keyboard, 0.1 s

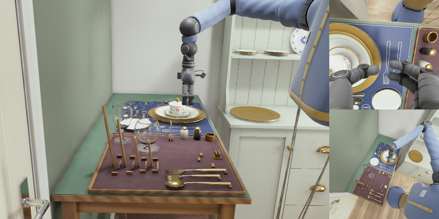R 119 391 1431, 1 100 -3, 0 -3 -100, 20, tips 0 -22 158, 15 20 160, -15 20 160. Base. Camera 510, 1 28 96, 100 -3 0

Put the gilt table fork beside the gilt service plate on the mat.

> d1 f1 s24
